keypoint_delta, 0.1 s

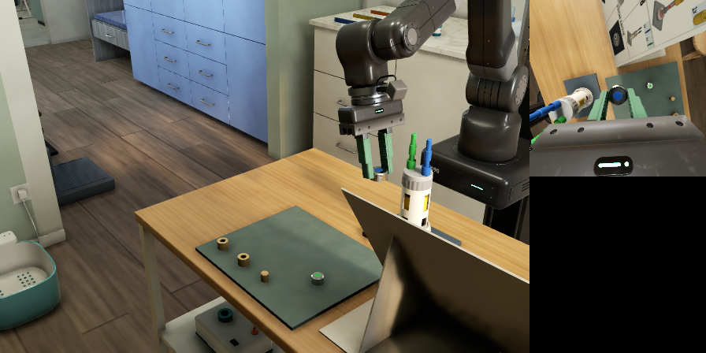R 192 457 928, 13 96 -25, -87 -1 -48, 33. Base. Camera 680, -1 45 89, 100 3 0

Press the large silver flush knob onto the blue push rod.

R533459524492501498508502507 B500500500
